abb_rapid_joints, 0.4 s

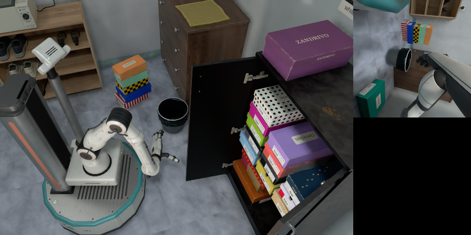R joints 12 31 138 -68 -79 -33, 492 162 337, 72 47 -51, -52 85 4, 136, tips 21 -43 158, 30 174 159, 5 175 159, -18 176 154, -42 171 126. Torso joints 6. Base. Camera 530 -848 1870, 0 64 -77, 100 0 0
MoveAbsJ [11.5,30.6,138.0,-67.6,-79.0,-33.4], vmax, fine, tool0;
g_MoveTo 136.3;
Set_thumb [21.1,-42.8,158.2];
Set_index [29.7,174.2,158.6];
Set_middle [5.3,175.1,159.5];
Set_ring [-17.6,175.6,153.8];
Set_little [-41.5,170.8,126.0];
Set_torso [6.5];
Set_base [0.0,0.0,0.0];

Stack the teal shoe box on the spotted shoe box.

MoveAbsJ [-0.8,42.7,133.1,-53.8,-79.4,-37.5], vmax, fine, tool0;
Set_ring [-17.7,175.3,154.5];
Set_little [-41.5,170.9,125.9];
